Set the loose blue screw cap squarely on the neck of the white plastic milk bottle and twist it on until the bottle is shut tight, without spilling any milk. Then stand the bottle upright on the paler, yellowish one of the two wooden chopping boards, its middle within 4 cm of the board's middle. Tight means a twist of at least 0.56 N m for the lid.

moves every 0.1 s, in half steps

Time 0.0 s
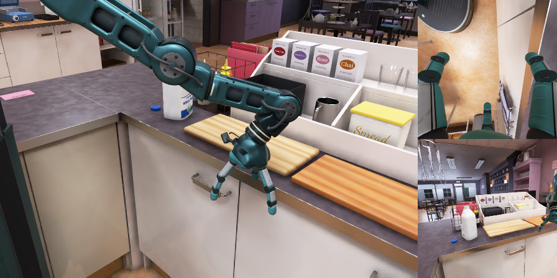C526 R529625428500600500599500514148t500416653i573542653m427542653e485542433

hold
R508498502500478496500t500506500i495497500m505497500
R522496507499446490500t500512500i490494500m510494500
R521492511498424492500t500511500i490494500m510494500
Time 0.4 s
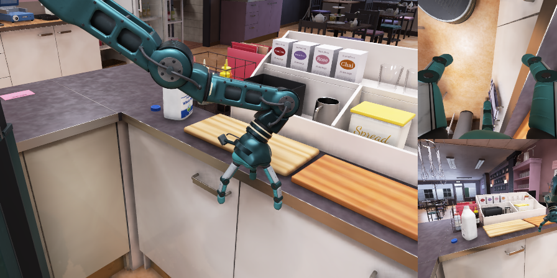C526 R532624429504600500592496539134t500425653i565538653m435538653e484545435

R509488513498418498500t500509500i492496500m508496500
R497484516496420504500t500506502i488493502m512493502
R487478519496422506500t500495500i499500500m501500500
R492462534498422506500t500498499i501500499m499500499
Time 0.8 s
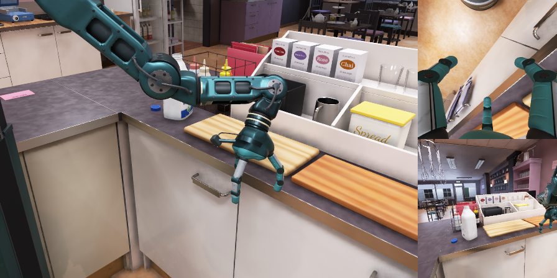C526 R531620433502600500556499583120t500428654i557533654m443533654e476553440

R503442554500422504500t500501498
R512424575500422502500t500510501i488493501m512493501
R511418585498424502500t500523501i471483499m529483499
R511416593500428500500t500499500i502501500m498501500
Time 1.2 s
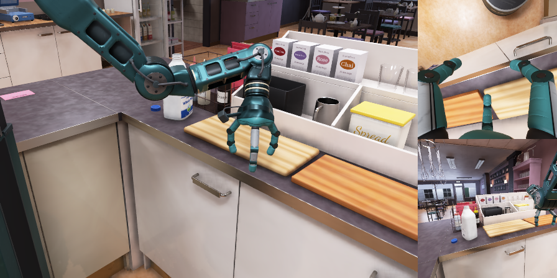C526 R533604448500600500503500600087t500442654i543525654m457525654e471557448

R509414597500434500500t500493499
R502416598500440500500
R496416600500444500500
R492418602500444502500
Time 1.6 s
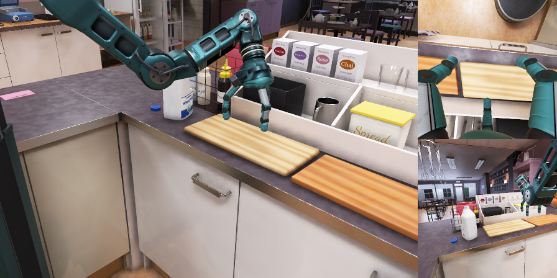C526 R534586469501600500460501592120t500431653i559534653m441534653e471554459

R488418601500446502500
R484420601502446500500
R478420601502446500500
R472422601500448500500
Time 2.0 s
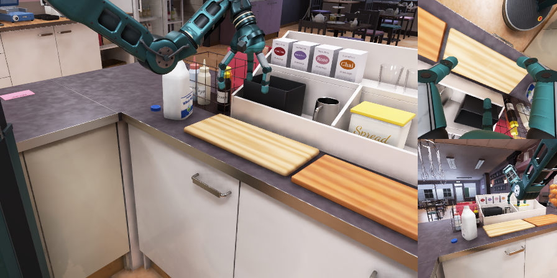C526 R530569491500600500428500569121t500431653i559534653m441534653e471548471

R468424602500450500500
R462432604502454500500
R456442608502462500500
R446456609500468502500
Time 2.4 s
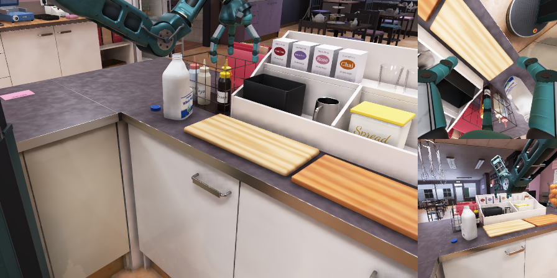C526 R522556513500600500410500543121t500431653i559534653m441534653e468540483

R440468611500472502500
R434482610502470500500
R428492608502464500500
R422498604502458500500
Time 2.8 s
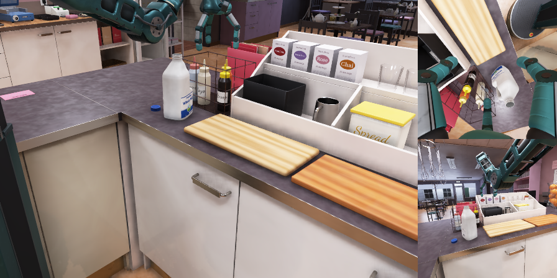C526 R507552536500600499402500520121t500431653i559534653m441534653e460534496

R418498601502456500500
R414498599500454500500
R411500593500452500500
R405500591502450500500
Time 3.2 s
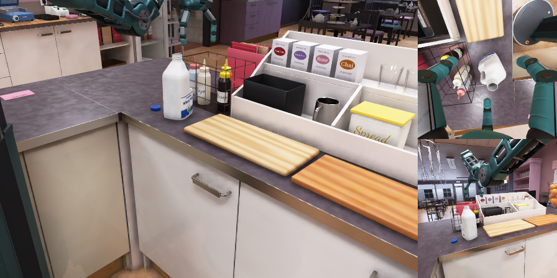C526 R489552557500600499401500486121t500431653i559534653m441534653e449531504

R403500587502448500500
R401500582502446500500
R397500580502442500500
R395498578502438500500
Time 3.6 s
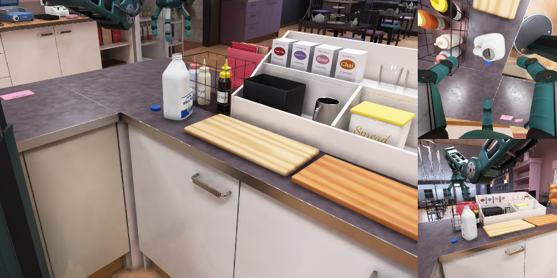C526 R467552575500600500415500447121t500431653i559534653m441534653e438528510

R394500574502436500500
R398516570500434502500
R406538565500434502500
R435572548502450502500
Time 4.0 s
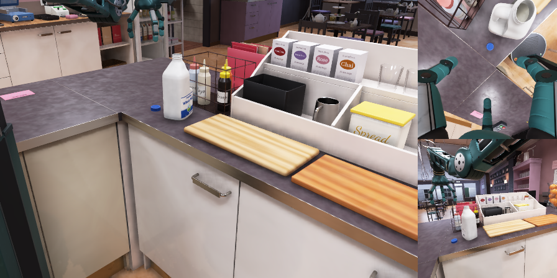C526 R447557589500600499449499414121t500431653i559534653m441534653e428524514

R470606530502470500500
R497622512502488500500
R510622499
R514602493
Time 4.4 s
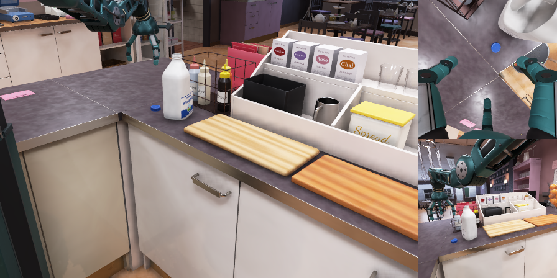C526 R445582592500600499457499410121t500431653i559534653m441534653e427530512

R510582493
R506550496502500500500
R502522498
hold
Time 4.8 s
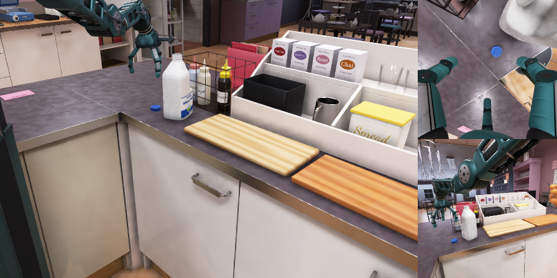C526 R446590591500600500457500410121t500431653i559534653m441534653e428533510

hold
hold
R500504500
R500516500e500516500
R500532500e500534500
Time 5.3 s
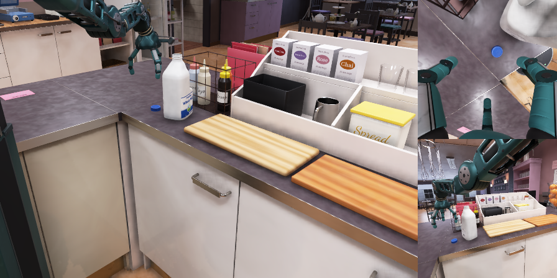C526 R446593591500600500456500410121t500431653i559534653m441534653e428534510

R500546498e500544500
R500552500e500540500
R500548500e500538500
R500540500e500538500
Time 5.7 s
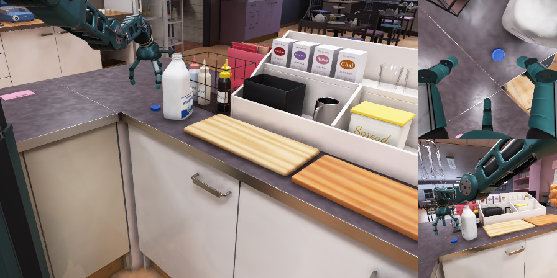C526 R446603591500600500456500410121t500431653i559534653m441534653e428542510

R500536500e500538500
R500536500e500538500
R500536500e500540500
R500538500e500540500
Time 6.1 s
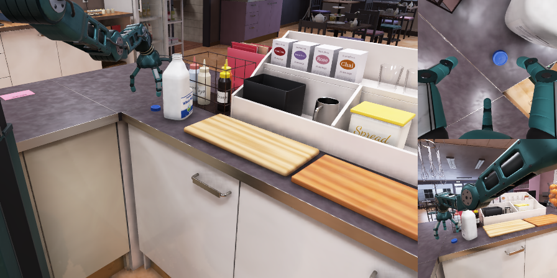C526 R446611591500600500456500410121t500431653i559534653m441534653e428551510

R500536500e500540500
R500524500e500538500
hold
hold
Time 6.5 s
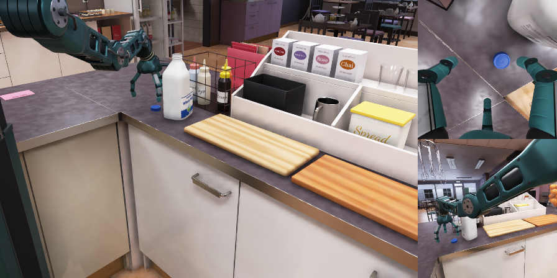C526 R446615591500600500456500410121t500431653i559534653m441534653e428558510

hold
R500502498
hold
R500504498
R500512498
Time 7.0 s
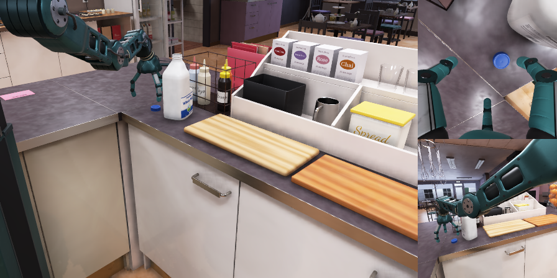C526 R446615591500600500456500410121t500431653i559534653m441534653e428558510

R500524498
R502534496
R502538496
R500538496
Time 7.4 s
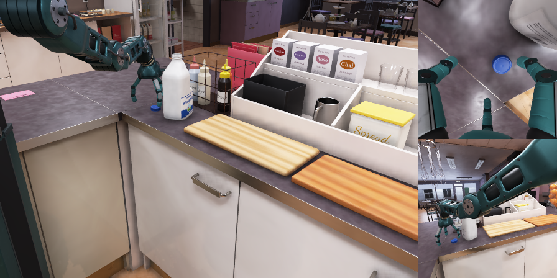C526 R446622590500600500456500410121t500431653i559534653m441534653e428558510

R500534498
R500526500
R500516500t500506500i498499500m502499500
R500510500t500511500i493496500m507496500
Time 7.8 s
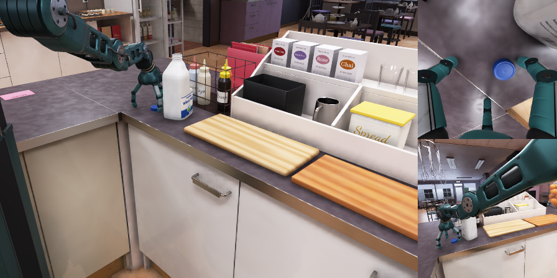C526 R446627590500600500456500410121t500431653i560535653m440534653e428556510

Rt500513500i490494500m510494500
Rm510494500
Ri489494500m511494500
Ri489494500m511494500
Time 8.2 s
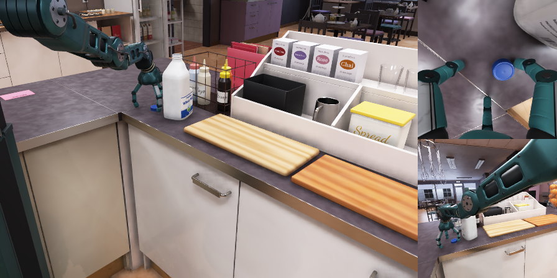C526 R446627590500600500456500410103t500443653i554531652m448530652e428556511

Rt500503499i489493500m511494500
Rt500505500i490494501m505497501
Rt500506500i495497501m505497501
Rt500506500i495497500m505497500
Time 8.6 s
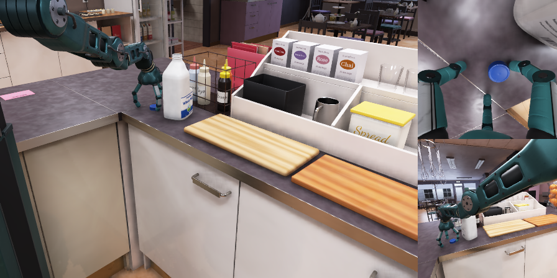C526 R446627590500600500456500410090t500448653i547527652m453527652e428555511

Rm504498500
hold
Rt500502500m504498500
Rt500516497i480488497m521488496
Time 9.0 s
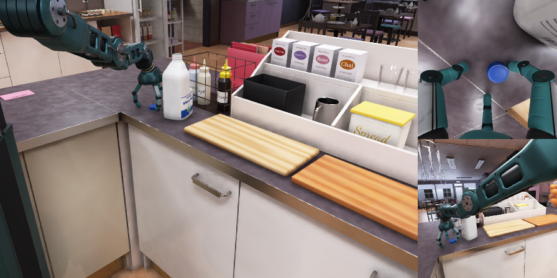C526 R446627590500600500456500410085t500452652i545526652m455526652e428555511

Rt500527493i466480490m535480490
Rt500497501i499499501m501500501
Rt500485503i512507503m487507503
Rt500476505i520512505m479512505
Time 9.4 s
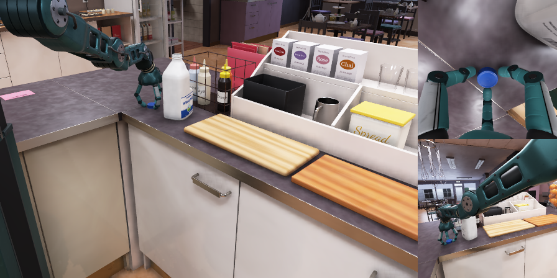C526 R447627591500600501456501410057t500461651i531518651m469518651e428556511

Rt500484501i515509502m485509502
Rt500496500i512507501m488507501
Rt500506500i498499501m502499501
Rt500512500i491495501m510494501
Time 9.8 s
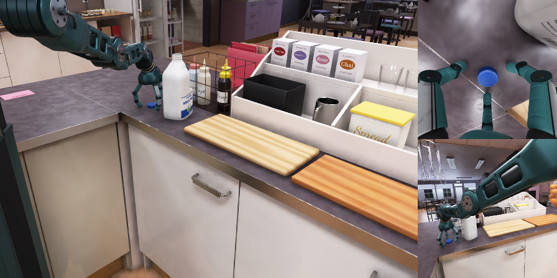C526 R447627591500600501456500410082t500449653i542524652m458525652e428556511

Rt500512499m510494500
Rt500513500i490494500m511494500
Rt500512500i489494500m511493500
Rt500512500i489494500m511494500
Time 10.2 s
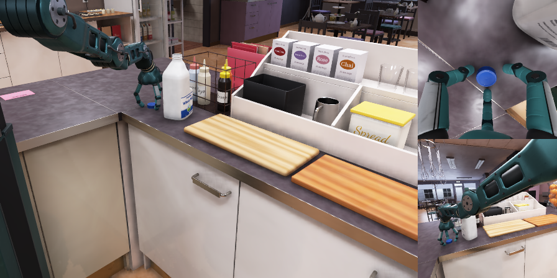C526 R447626590500600500456500410058t500465653i535520653m468519653e428556511

Rt500506500i489494500m510494500
Rt500505500i495497500m505497500
Ri495497500m504498500
Rt500502499i497498499m503498499
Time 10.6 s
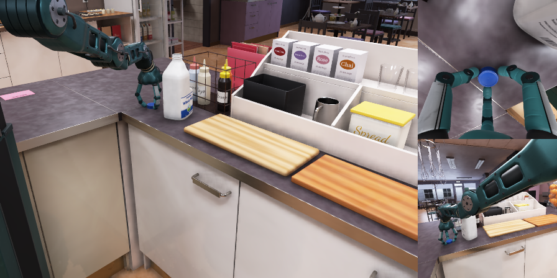C526 R446626590500600500456500410042t500473653i528516653m475514653e428556511

Rt500506498i491495497m509495497
Rt500510496i486492494m514492494
Rt500512496i484491494m516491494
R500508498t500511496m515491494
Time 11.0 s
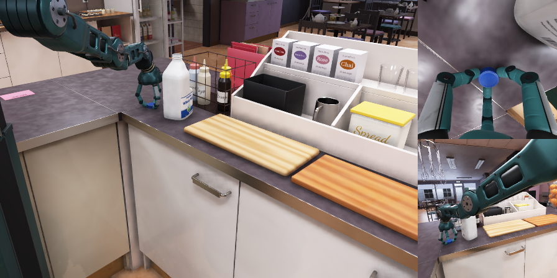C526 R446627590500600500456500410036t500476652i525514651m478513651e428556511

Rm514492494
Rt500509496i486492495m513492494
R500506498t500508497i488493496m512493495
R500496498m511494496e500490500
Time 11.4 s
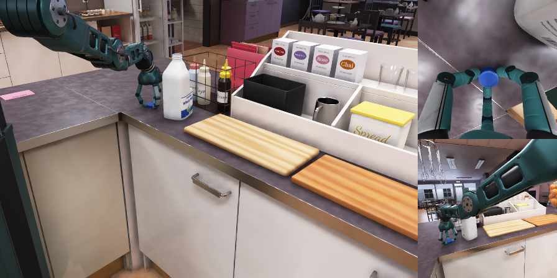C526 R446627590500600500456500410035t500476652i525514652m478513652e428556511

R500482498i489493496e500476500
R500472500t500507497e500468500
R500478498i490494496m510494496e500476500
hold
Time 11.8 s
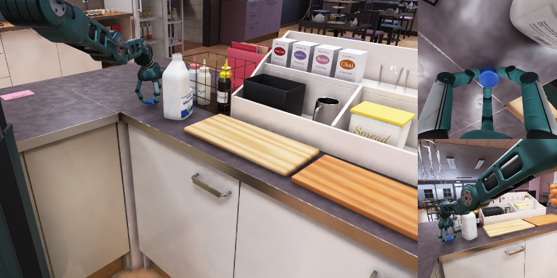C526 R446622590500600500456500410036t500476652i525514652m478513652e428551511

Rt500507498
R500500500
hold
hold
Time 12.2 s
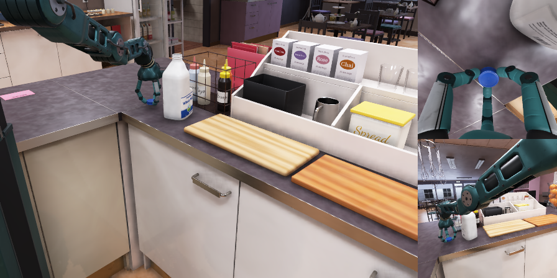C526 R446622590500600500456500410036t500475652i525514652m478513652e428551510

R500474500
R500444500t500506498i491495497m508495497
R500416500500502500500t500505498i492495497
R500400498i493495498m507496498
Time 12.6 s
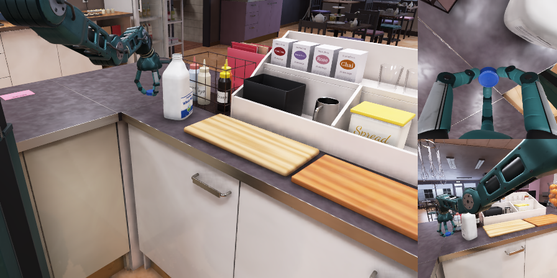C526 R446609590500600500456500410036t500475652i525514652m478513652e428554509

R500390498500504500500
R500386500t500505498i493496498
R500382500498504500500t500504498m507496497
R500382500t500504499i494496498m506497498
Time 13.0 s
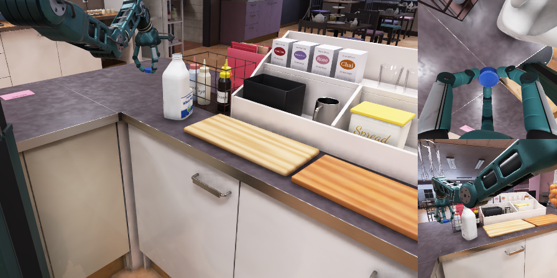C526 R446585590500600500453500411036t500475652i525514652m478513652e428549512

R500382500i494496498
R504386498500504500500i493495498
R521394485500506500500i494496497
R542410470500508500500t500503499i495496498m505497498
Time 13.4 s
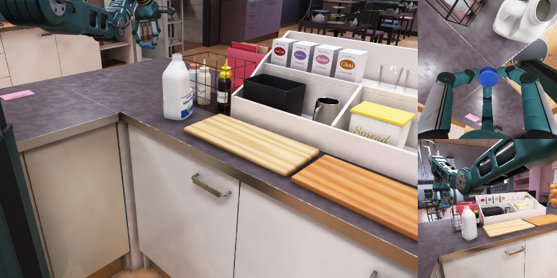C526 R449562588500600501451501413037t500475652i525514652m478513652e429537516

R567446452498510502500i496497499m504498499
R586480439498512502500t500502499i497497499
R590500431498512500500i497497499
R582504435500510500500i497497499m503498498
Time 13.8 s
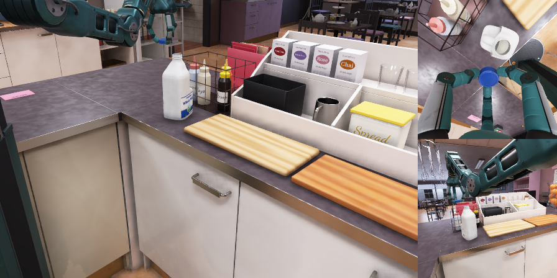C526 R466558576500600500444500417037t500475652i525515652m477513653e439540513

R563504444500510500500i497497499
R547502457t500503499i496496499m504497498
R523500477498504500500t500505499i494495498m506496498
R508500492t500506498i492494497m508495497
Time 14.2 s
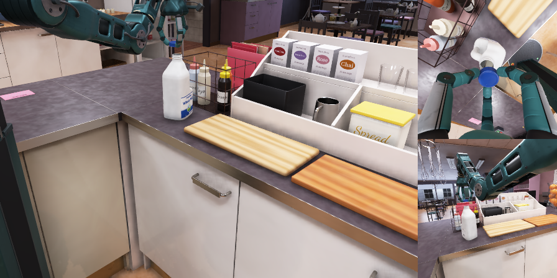C526 R474558568500600500440500420037t500475652i525515652m477513652e445545508

R500500500i492494497
Rt500505498i493495497m507496497
R500502500i493495497
R502508500i492494497m508495497
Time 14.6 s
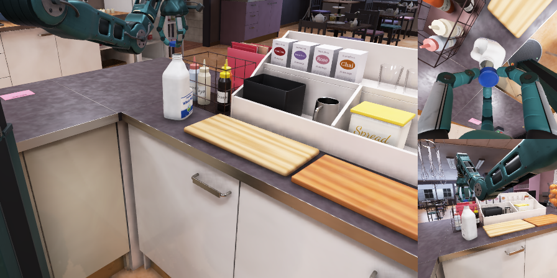C526 R474558568500600500440500420036t500475652i525514652m478513652e445544509

R506518502t500506498i491494497
R506526502t500507497i491493496m509495496
R506530502i491493496
R504530502i491493496
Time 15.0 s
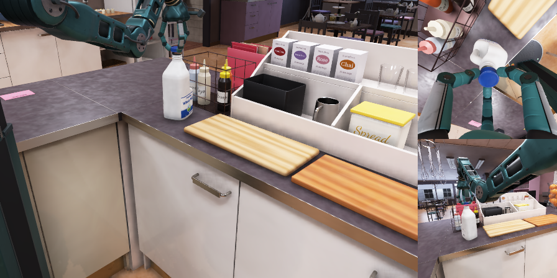C526 R476564569500600500440499420036t500476652i525514652m478513652e445547507

R502530500t500507497i490493496m510494496
R500522500t500509497i488492495m512493495
R500516500i487491495
R500512500i487491495
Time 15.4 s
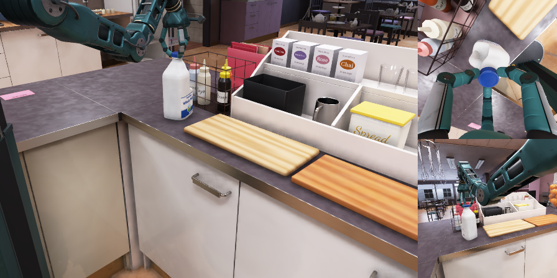C526 R476568569500600500440500420035t500475652i525514652m478513652e445550506

R500508498500504500500i487491494
R500508498500526500500i488492495
R500508500500552500500t500508497i489492496m510494496
R500508500498578500500i490492496
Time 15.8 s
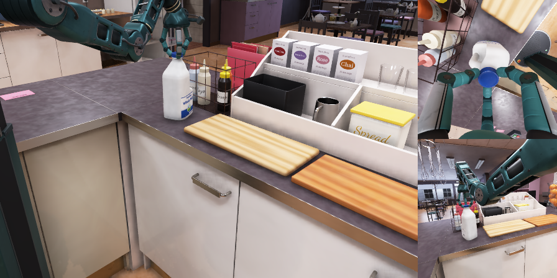C526 R476568569500600501422501437035t500475652i524514652m478513652e443550507

R500508500498594502500i490492496
R500508498498600500500i490492496
R500508498498602500500i490492496
R500508498498602500500i489492496
